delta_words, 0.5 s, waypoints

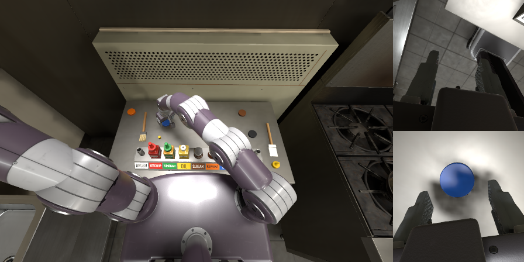R -185 775 518, -16 97 20, 77 0 63, 73. L -453 613 161, 1 100 0, 97 -1 26, 49. Base. Head 0 60. Camera 1686, 0 87 50, 100 0 0

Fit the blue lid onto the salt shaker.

R left 5 down 14 away 4 tipaway 0 L right 0
